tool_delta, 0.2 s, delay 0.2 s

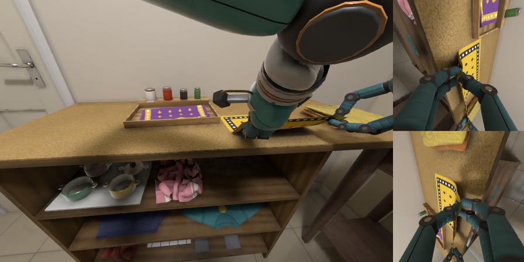R 344 125 292, -28 70 66, 21 71 -67, 0, tips 0 -4 145, 12 12 145, -12 4 148. L 127 128 271, 16 69 71, 11 -73 68, 0, tips 0 5 147, 12 -6 148, -12 -5 148. Base. Head 0 29. Camera 1042, 0 48 88, 100 0 0

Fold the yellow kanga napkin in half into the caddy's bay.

R502435467492499502500t500508497i500499500m500490495 L505565466508498498500t500492496i500507496m500507497 E500500
